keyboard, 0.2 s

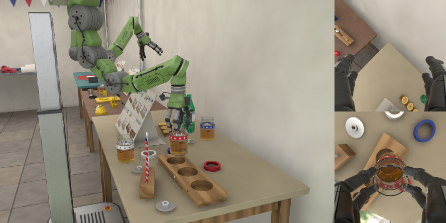R 42 370 1145, 1 100 0, 55 0 83, 48, tips 19 -32 146, 18 32 146, -18 32 146, -18 -31 146. L -108 128 2052, 44 85 30, 83 -26 -49, 126, tips 18 74 147, 18 -74 147, -18 -74 147, -18 74 147. Base. Camera 543, 0 25 97, 100 1 0

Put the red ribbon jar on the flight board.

R> a7 f13 s6 x15
